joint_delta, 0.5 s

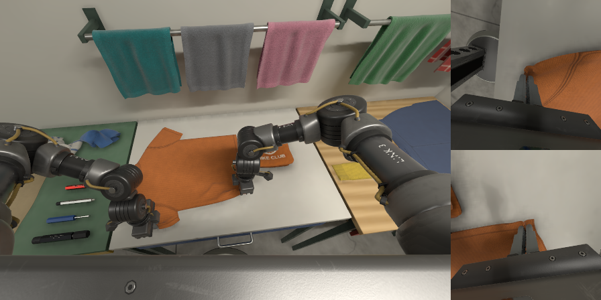R joints 75 8 -114 96 -66 -18 80, 418 -70 865, 0 0 -100, -99 -13 0, 4. L joints 70 39 -123 130 -62 -41 93, 275 264 864, 1 -1 -100, 99 14 1, 3. Torso joints 871. Base. Head 0 54. Camera 122 0 1557, 58 0 -81, 0 -100 0

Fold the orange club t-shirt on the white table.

R500499500490502504492498 L499495498497496499506499 B500500500
